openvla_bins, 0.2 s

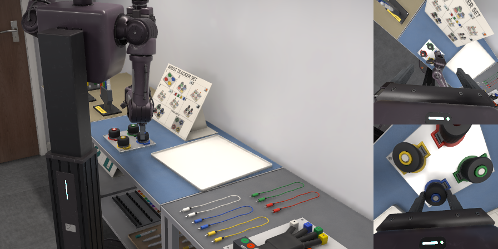R -207 47 2300, -1 92 38, -3 -38 92, 53. L -208 -407 2202, 0 92 38, 94 13 -31, 110. Base. Camera 971, 0 -92 -38

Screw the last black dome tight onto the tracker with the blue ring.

127 129 128 129 202 158 101 128 128 128 128 128 128 255 128 128 128
